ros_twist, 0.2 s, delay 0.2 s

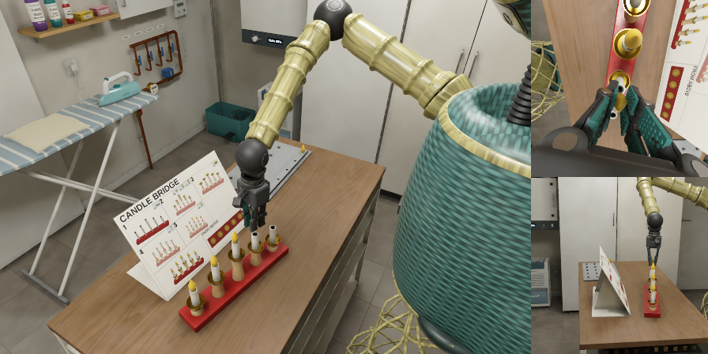R 571 74 209, 0 0 -100, 95 -31 0, 15. Base. Camera 142 716 947, 42 -69 -60, -86 -51 -1

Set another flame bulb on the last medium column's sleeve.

twist: {linear: {x: -0.002, y: 0.002, z: -0.061}, angular: {x: 0.04, y: 0.03, z: 0.00}}
gripper: {position: 0.000}
cmd_vel: {linear: {x: 0.000, y: 0.000}, angular: {z: 0.00}}
